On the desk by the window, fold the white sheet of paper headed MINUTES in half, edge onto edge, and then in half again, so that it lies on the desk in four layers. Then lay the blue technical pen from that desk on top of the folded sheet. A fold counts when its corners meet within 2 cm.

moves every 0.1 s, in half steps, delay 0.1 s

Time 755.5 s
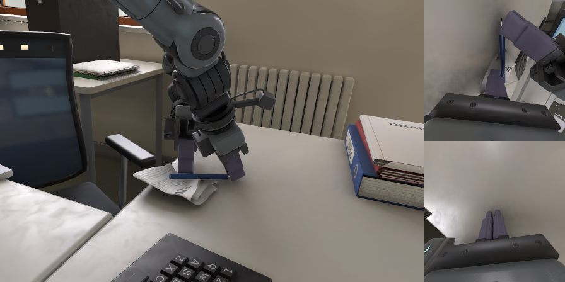C521 R516572386535587535539521410006e444471321 L492573382506555417505417445000e463482491

R506484501
R508482502500498500500
R512480504
R515482506499496497500 L499504502
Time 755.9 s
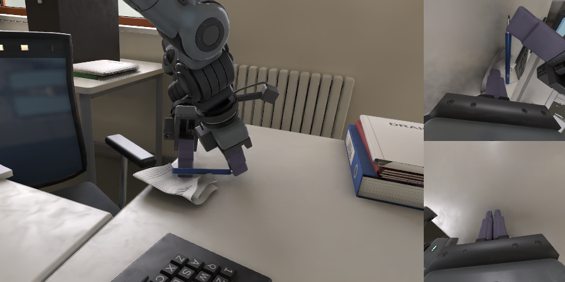C521 R517569386535587535539521410006e445469320 L492573382506555417505417445000e463482491

R517482507499494497500
R519482506499494497500
R522484505499492497500
R523488503497492496500
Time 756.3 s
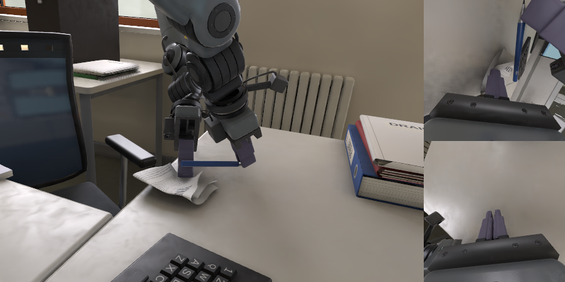C521 R521565388535587536543519412006e446467322 L492573382506555417505416445000e463482491

R522490501497490496500
R520494497497488496500
R519498494497486496500
R521502495498484495500
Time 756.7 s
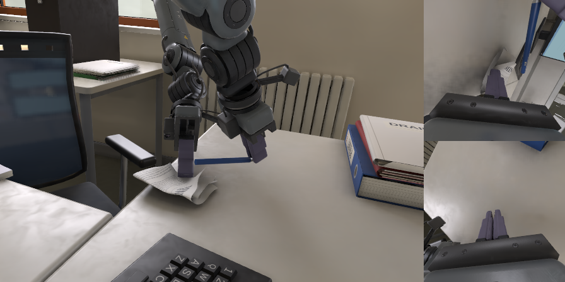C521 R526563388534586537550517415006e449465325 L492573382506555417505416445000e463482491

R521502495498480495500
R522500494498478495500
R522500494498478495500
R518502496498476495500
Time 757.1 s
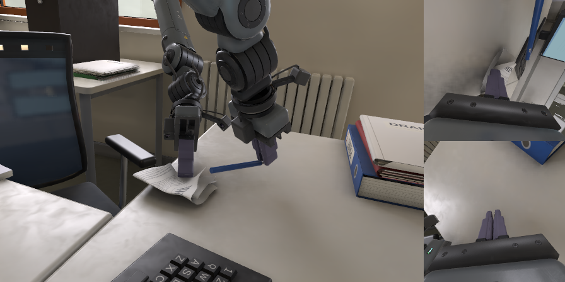C521 R531563386532586541562513423006e451464330 L492573382506555417505416445000e463482491

R515502497499478493500
R512504495499480493500
R508512493500480496500
R509516496501480494500
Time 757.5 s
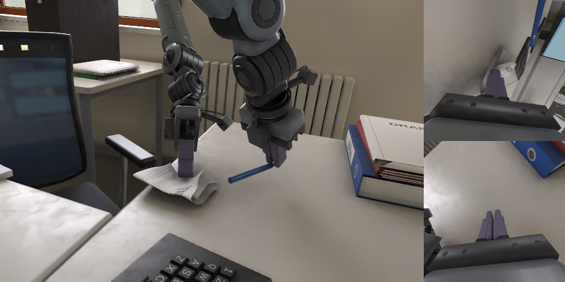C521 R534564385529584545575509435006e452464336 L492573382506555417505416445000e463482491

R507520495501482494500
R506522494501486494500
R502520496500488496500
R501512498500492496500
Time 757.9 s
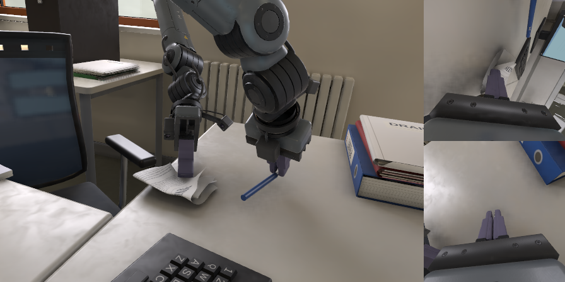C521 R536568384526583550584506446006e451469346 L492573382506555417505416445000e463482491

R503504499501496498500
hold
hold
hold
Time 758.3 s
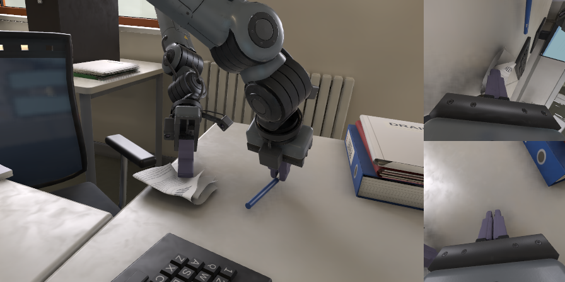C521 R537569384525582551586505449006e449473353 L492573382506555417505416445000e463482491

Re501498494 L502504501
R500502500 L504504502
R500504500499500497500e502498488 L506504501503498499500
R499504502e503494486 L508504502503496499500
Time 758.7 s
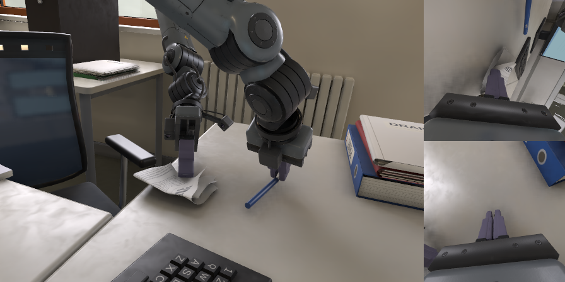C521 R537569384525582551586505449006e449473353 L492573382506555417505416445000e463482490

R501502498e499500493 L511504501501494498500
R500504500e496506503 L512504502
R499506502e496508507 L511504501502496501500
R499506502501500498500e496508507 L511504501502496501500
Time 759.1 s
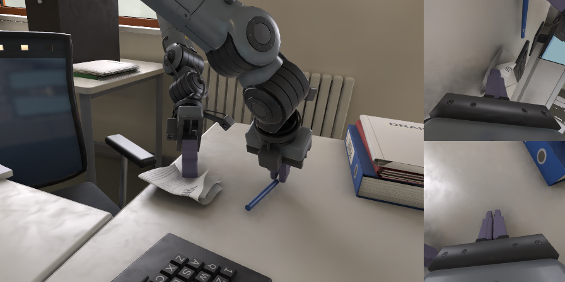C521 R536570384526582551586504449006e449473351 L494573382509555417506416445000e463482490

R500504500e495506504 L511502501500496500500
R500504500e495506504 L511504501500494500500
R500504500e493508508 L511504501
R500504500e493512510 L511502501503496499500
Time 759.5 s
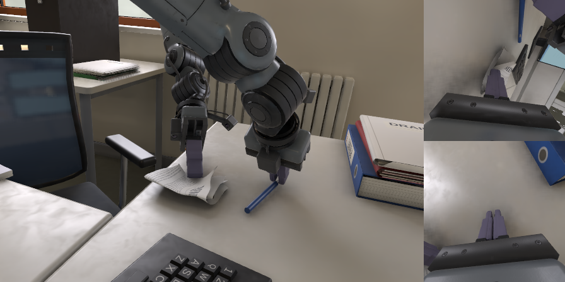C521 R537571384527582551586504449006e448474352 L496573382511555417508416446000e463482490

R500504500498500499500e494510506 L511504501503496499500
R500504500e495506497 L509504500501496498500
Re500500487 L506504501500496500500
R498502499e505494482 L506504501
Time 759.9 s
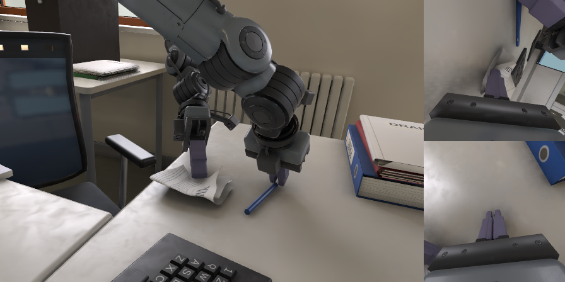C521 R537572384527582551586503449006e447476353 L499573382513555418509417446000e463482489

Re506494489
L504502502503498499500
hold
R497502501 L499504502
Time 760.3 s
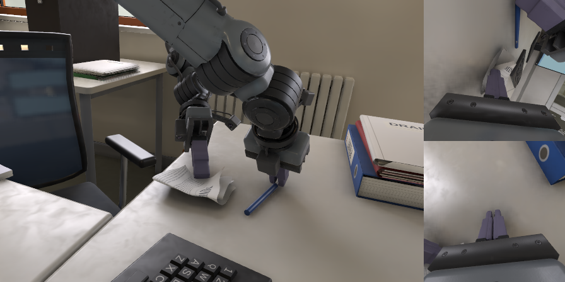C521 R537572384527582551586503449006e448475351 L499573382514555418510417446000e463483489

hold
hold
hold
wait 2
R500500500500500500514e491514516
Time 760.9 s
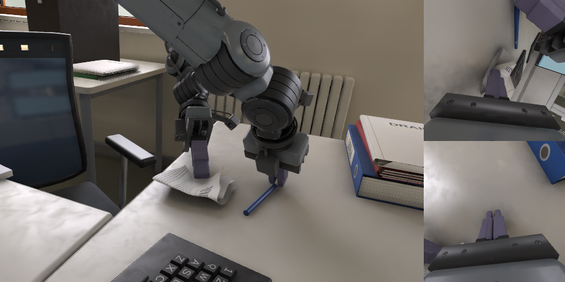C521 R536572384527582551586503449006e448475351 L499573382515555418510417446000e463483489

Re490516518
hold
hold
R500500500500500500504
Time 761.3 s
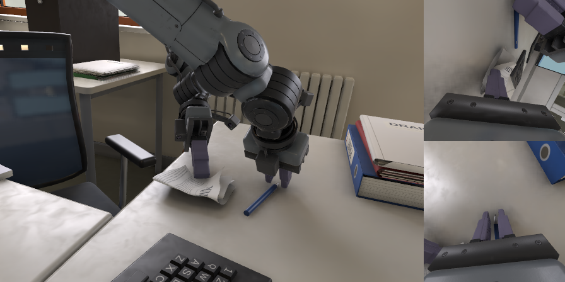C521 R536572384527582551586503449020e446477353 L499573382515555418510417446000e463483489

hold
R500498500500500500503
R501496498502500501500e511484483
R499492497503500499506e521466461
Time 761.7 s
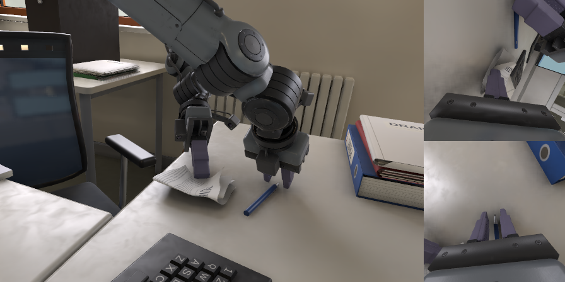C521 R536572384527582551586503449027e446477353 L499573382515555418510417446000e463483489

R497484496504502500500e522458451
R496480495504504500505e519460451
R496482495504504500500e513466455
R494484494504506502503e510470460
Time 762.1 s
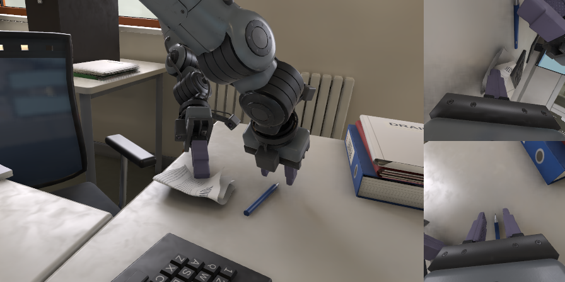C521 R536569383528580553585505448038e451469343 L499573382515555418510417446000e463483489

R490486490503510504500e507472458
R488486489503512504504e500472454
R487488486501514503500e498476453
R485488485501516503503e496480452
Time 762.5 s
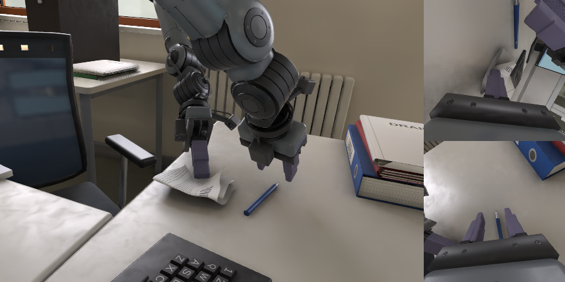C521 R534566381530580552581507441045e452462334 L499573382515555418510417446000e463483490

R485486485501518503500e490486451
R486488483504518502503
R486492483504518502500
R488494484501518503503
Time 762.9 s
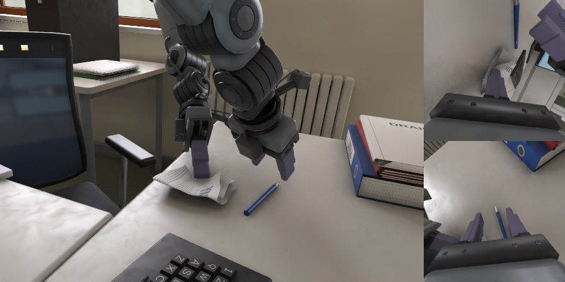C521 R531563377536580549572510431051e450459323 L499573382515555418510417446000e463483489

R490492485501518503500
R489494483501520503503
R487496482500520504500
R488496484499520506503
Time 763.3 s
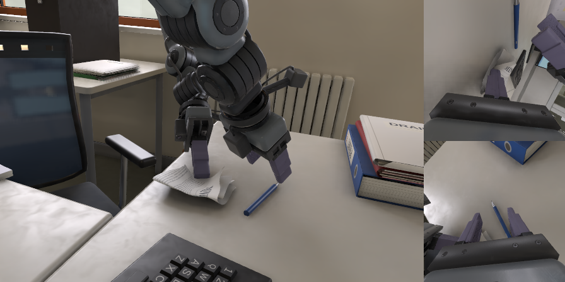C521 R528562373541580543560511421057e448457316 L499573382515555418510417446000e463483489

R488496484498520508500
R488496484498520508503
R489496483500520509500
R489498483499522511503
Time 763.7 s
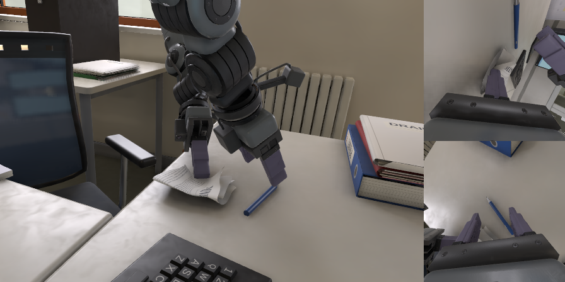C521 R526561370543583536547513413063e447455313 L499573382515555418510417446000e463483489

R489498483499522511500
R491498484499522511503
R491500484499522511500
R492500485499522511504
